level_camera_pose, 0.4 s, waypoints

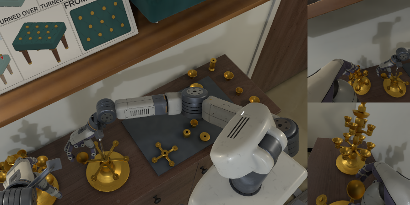R -262 1204 571, 1 92 -40, -100 -1 -5, 60, tips 14 10 124, 24 84 126, 6 84 125, -10 40 62, -22 40 57. L -269 830 335, 25 94 24, 68 0 -73, 96, tips 15 12 123, 21 -106 124, 4 -106 125, -13 -107 122, -28 -104 102. Base. Camera 1351, 1 83 56, 100 -1 0
R435801393501592460400499495060t500500500i500500500m500500500r500500500l500500500 L433707334525594524568500427096t500500500i500500500m500500500r500500500l500500500 B500500500

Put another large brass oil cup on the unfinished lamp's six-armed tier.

R439794395502591460400500496060t500499500m500499500r500500503l501499502 L433707334524594523568500427096 B500499500
